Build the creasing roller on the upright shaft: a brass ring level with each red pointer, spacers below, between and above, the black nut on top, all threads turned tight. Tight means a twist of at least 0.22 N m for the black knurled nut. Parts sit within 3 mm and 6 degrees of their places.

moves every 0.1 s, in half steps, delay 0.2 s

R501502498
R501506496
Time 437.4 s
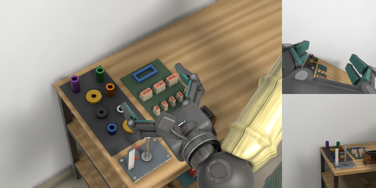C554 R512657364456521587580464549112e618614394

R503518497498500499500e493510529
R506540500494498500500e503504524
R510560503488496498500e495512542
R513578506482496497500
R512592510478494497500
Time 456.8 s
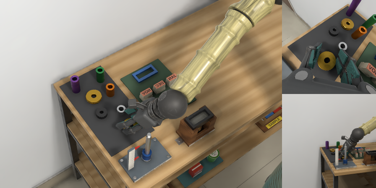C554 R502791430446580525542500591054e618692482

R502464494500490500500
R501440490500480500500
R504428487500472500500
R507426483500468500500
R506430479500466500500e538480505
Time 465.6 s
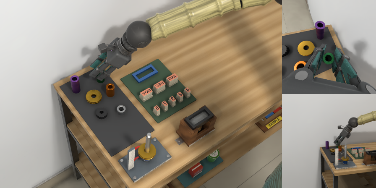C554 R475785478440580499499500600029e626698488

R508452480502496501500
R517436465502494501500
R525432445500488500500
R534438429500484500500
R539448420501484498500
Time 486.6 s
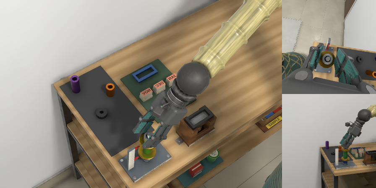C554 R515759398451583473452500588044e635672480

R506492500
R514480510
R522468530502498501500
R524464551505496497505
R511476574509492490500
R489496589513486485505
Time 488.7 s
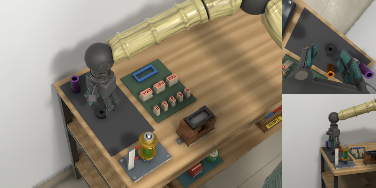C554 R479782440500600500417500556066e594690467

hold
R499512498500500500492
R499526498500500500489
R499540496
R499544496
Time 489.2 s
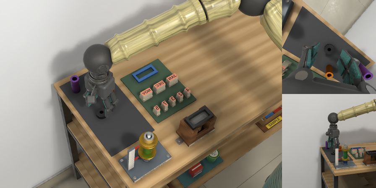C554 R479784440500600500417500556056e594692467

R501538496
R501526498
R501512498
hold
hold
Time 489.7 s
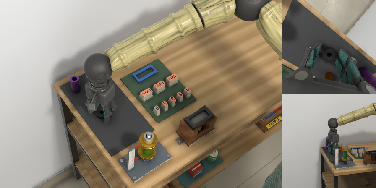C554 R479793440500600500417500556055e592696468

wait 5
R499500498500500500460
R499500498500500500460
R501500498500500500460
R501500498500500500463
hold
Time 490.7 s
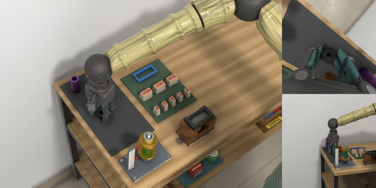C554 R479793440500600500417500556035e592696468

hold
R501494496
R504482493
R514464483
R528444469502498501500
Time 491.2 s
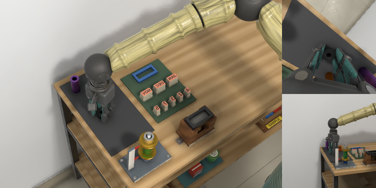C554 R479791440500600500417500556035e593695468

R541432456
R549428444501496498500
R550428440499494498500
R552428441
R552428439499496498500
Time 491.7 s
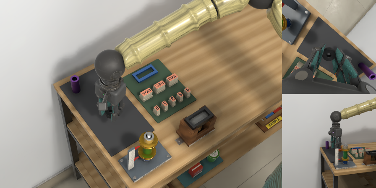C554 R490774428499600501415499553035e601682468

R552428439499494498500
R553432437500494500500
R556438433500496500500
R558450432499496498500
R559470430499496498500
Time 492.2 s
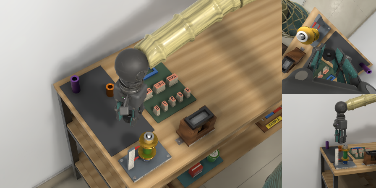C554 R505755411499600501413499549035e609668466

R550488440
R534498458
R518502476
R506504487
hold
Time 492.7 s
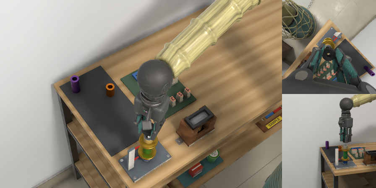C554 R516750399499600500412499548035e613662464

R499502496500498500500
hold
hold
R501506498
R501512498
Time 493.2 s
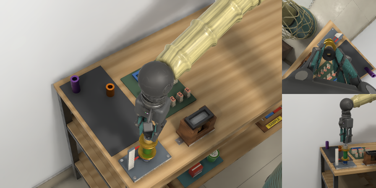C554 R516751399500600500412500547034e612662464

R499514498
R499514496
R499512496
R499514496500508500500
R499514496501546498500
